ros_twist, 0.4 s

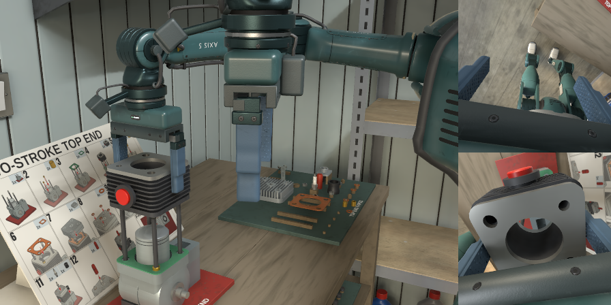R 560 -63 248, 0 0 -100, 93 -36 0, 104. L 358 178 358, 0 0 -100, 0 -100 0, 110. Base. Camera 307 642 516, 16 -94 -29, -99 -17 0

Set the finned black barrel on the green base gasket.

right_twist: {linear: {x: -0.001, y: 0.000, z: -0.079}, angular: {x: 0.00, y: 0.00, z: 0.00}}
right_gripper: {position: 0.094}
left_twist: {linear: {x: 0.000, y: 0.000, z: 0.000}, angular: {x: 0.00, y: 0.00, z: 0.00}}
left_gripper: {position: 0.110}
cmd_vel: {linear: {x: 0.000, y: 0.000}, angular: {z: 0.000}}
